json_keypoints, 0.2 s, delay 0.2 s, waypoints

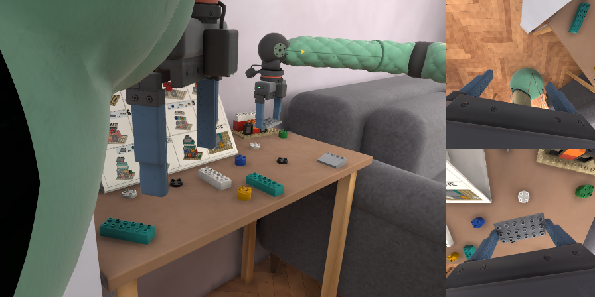R 747 -220 841, 0 1 -100, 11 -99 -1, 95. L 407 434 995, 0 -1 -100, 41 -91 0, 110. Base. Camera 177 645 1113, 62 -71 -34, -75 -66 3
{"right": {"points": [747.4, -220.4, 960.9, 741.2, -162.6, 841.3, 753.3, -276.7, 840.6]}, "left": {"points": [407.1, 434.6, 1115.4, 433.2, 374.5, 995.6, 380.3, 493.3, 995.1]}, "base": [0.0, 0.0, 0.000]}

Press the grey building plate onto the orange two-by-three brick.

{"right": {"points": [787.4, -271.9, 966.7, 791.4, -219.4, 846.8, 783.3, -324.0, 846.6]}, "left": {"points": [406.9, 434.4, 1115.1, 432.5, 374.5, 995.2, 380.2, 493.5, 995.1]}}
